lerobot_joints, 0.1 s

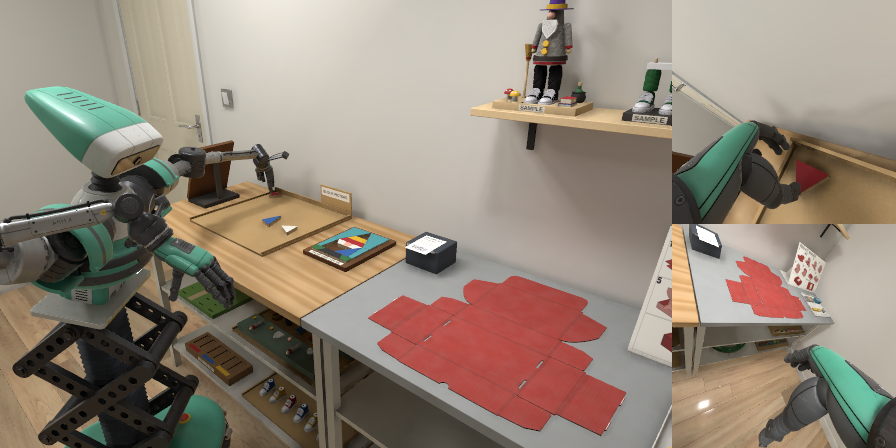R joints 47 117 -11 138 99 -61 44, 404 -290 226, 0 0 -100, 100 0 0, 96, tips 15 -12 123, 21 106 124, 4 106 125, -13 107 122, -28 104 102. L joints 81 90 -83 40 65 -55 65, 285 907 50, 5 9 -99, 20 -98 -8, 49, tips 15 -15 124, 24 -79 126, 7 -79 126, -10 -40 66, -21 -39 59. Torso joints 174. Base. Camera 752 -1091 725, -8 92 -39, 100 8 -3
{"right_j1.pos": 46.9, "right_j2.pos": 116.7, "right_j3.pos": -11.3, "right_j4.pos": 138.2, "right_j5.pos": 98.9, "right_j6.pos": -61.4, "right_j7.pos": 43.8, "right_grip.pos": 100, "right_thumb_x.pos": 14.9, "right_thumb_y.pos": -12.0, "right_thumb_z.pos": 123.1, "right_index_x.pos": 21.1, "right_index_y.pos": 105.6, "right_index_z.pos": 124.2, "right_middle_x.pos": 3.9, "right_middle_y.pos": 106.3, "right_middle_z.pos": 125.3, "right_ring_x.pos": -12.6, "right_ring_y.pos": 106.7, "right_ring_z.pos": 121.6, "right_little_x.pos": -28.2, "right_little_y.pos": 104.4, "right_little_z.pos": 102.2, "left_j1.pos": 81.5, "left_j2.pos": 89.9, "left_j3.pos": -82.5, "left_j4.pos": 39.5, "left_j5.pos": 64.9, "left_j6.pos": -55.4, "left_j7.pos": 65.1, "left_grip.pos": 51, "left_thumb_x.pos": 15.1, "left_thumb_y.pos": -14.6, "left_thumb_z.pos": 124.3, "left_index_x.pos": 23.7, "left_index_y.pos": -78.8, "left_index_z.pos": 125.5, "left_middle_x.pos": 6.5, "left_middle_y.pos": -79.2, "left_middle_z.pos": 125.5, "left_ring_x.pos": -10.3, "left_ring_y.pos": -40.0, "left_ring_z.pos": 66.0, "left_little_x.pos": -21.0, "left_little_y.pos": -38.7, "left_little_z.pos": 59.4, "t1.pos": 174.3, "forward.pos": 0.0, "left.pos": 0.0, "turn_left.pos": 0.0}

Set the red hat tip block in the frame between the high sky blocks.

{"right_j1.pos": 47.1, "right_j2.pos": 116.7, "right_j3.pos": -11.4, "right_j4.pos": 138.3, "right_j5.pos": 99.0, "right_j6.pos": -61.4, "right_j7.pos": 43.8, "right_grip.pos": 100, "right_thumb_x.pos": 14.9, "right_thumb_y.pos": -12.0, "right_thumb_z.pos": 123.1, "right_index_x.pos": 21.1, "right_index_y.pos": 105.6, "right_index_z.pos": 124.3, "right_middle_x.pos": 3.9, "right_middle_y.pos": 106.3, "right_middle_z.pos": 125.3, "right_ring_x.pos": -12.6, "right_ring_y.pos": 106.7, "right_ring_z.pos": 121.6, "right_little_x.pos": -28.2, "right_little_y.pos": 104.3, "right_little_z.pos": 102.2, "left_j1.pos": 83.6, "left_j2.pos": 86.6, "left_j3.pos": -80.2, "left_j4.pos": 35.3, "left_j5.pos": 65.8, "left_j6.pos": -59.2, "left_j7.pos": 54.8, "left_grip.pos": 52, "left_thumb_x.pos": 15.2, "left_thumb_y.pos": -14.7, "left_thumb_z.pos": 124.3, "left_index_x.pos": 23.7, "left_index_y.pos": -78.7, "left_index_z.pos": 125.5, "left_middle_x.pos": 6.6, "left_middle_y.pos": -78.6, "left_middle_z.pos": 125.5, "left_ring_x.pos": -9.8, "left_ring_y.pos": -40.1, "left_ring_z.pos": 65.4, "left_little_x.pos": -21.4, "left_little_y.pos": -38.4, "left_little_z.pos": 59.5, "t1.pos": 174.3, "forward.pos": -0.1, "left.pos": 0.1, "turn_left.pos": 0.0}
